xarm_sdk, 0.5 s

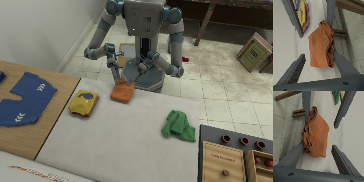R 621 -46 41, 76 47 -44, 50 0 87, 80. L 621 37 41, 76 -47 -44, -50 0 -86, 80. Base. Camera 1148 246 875, -50 -15 -85, -26 97 -2
right.set_servo_cartesian([621.1, -46.1, 40.6, 117.0, -13.4, 114.9])
right.set_gripper_position(530)
left.set_servo_cartesian([620.6, 36.7, 41.2, -117.2, -13.7, -114.5])
left.set_gripper_position(529)
base.move(0.0, 0.0, 0.0)

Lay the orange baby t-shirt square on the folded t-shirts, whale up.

right.set_servo_cartesian([612.9, -46.3, 37.6, 117.0, -13.4, 114.9])
right.set_gripper_position(442)
left.set_servo_cartesian([617.7, 37.1, 35.4, -117.2, -13.7, -114.5])
left.set_gripper_position(436)
base.move(-0.1, 0.0, 0.0)
